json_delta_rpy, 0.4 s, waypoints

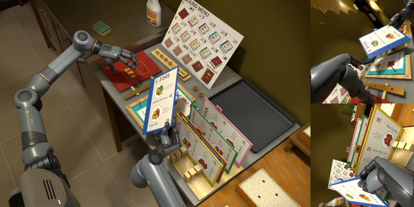R 531 125 200, 46 88 9, 74 -32 -60, 0, tips 16 40 122, 24 53 124, 6 53 123, -13 53 120. L 535 530 145, 37 -32 -87, -65 58 -49, 96, tips 17 13 122, 29 -106 123, 6 -107 125, -18 -107 121. Base. Camera 222 -327 1042, 30 53 -79, 87 -49 -1

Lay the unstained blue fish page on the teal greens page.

{"right": {"position": {"x": -5.4, "y": 72.0, "z": -45.1}, "rotation": {"roll": 15.2, "pitch": 15.3, "yaw": -13.9}, "thumb": {"thumb_x": 6.6, "thumb_y": 34.4, "thumb_z": -19.2}, "index": {"index_x": -2.0, "index_y": -22.0, "index_z": -11.0}, "middle": {"middle_x": 0.0, "middle_y": -9.0, "middle_z": -4.1}, "ring": {"ring_x": -0.2, "ring_y": -3.0, "ring_z": -1.1}}, "left": {"position": {"x": -0.3, "y": -0.2, "z": 0.4}, "rotation": {"roll": -0.1, "pitch": 0.0, "yaw": 0.0}, "thumb": {"thumb_x": -0.1, "thumb_y": 0.0, "thumb_z": 0.0}}}
